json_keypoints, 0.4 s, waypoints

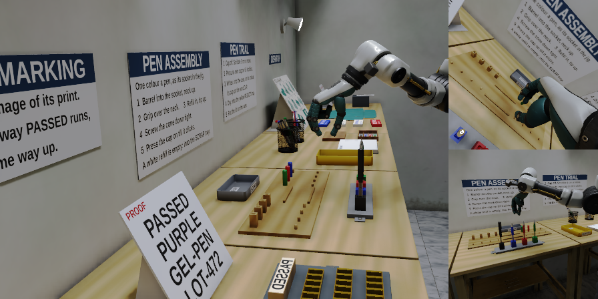R 495 -426 183, 5 -6 -100, 69 -72 8, 23, tips 15 28 125, 24 65 125, 6 66 125, -10 41 66, -21 39 59. Base. Camera 1478 355 394, -62 -76 -20, -77 64 -5
{"arm": {"points": [488.7, -418.8, 302.6, 480.1, -410.7, 181.3, 509.4, -441.4, 184.7], "thumb": [14.5, 27.8, 124.6], "index": [24.1, 65.1, 125.4], "middle": [6.1, 65.6, 125.2], "ring": [-9.7, 40.5, 65.8], "little": [-21.1, 39.5, 59.1]}, "base": [0.0, 0.0, 0.000]}

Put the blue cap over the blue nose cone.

{"arm": {"points": [437.7, -558.1, 251.1, 426.8, -550.5, 129.9, 460.9, -575.6, 132.7], "thumb": [14.5, 27.9, 124.6], "middle": [6.1, 66.4, 125.3], "little": [-21.7, 39.5, 58.8]}, "base": [0.0, 0.1, 0.000]}
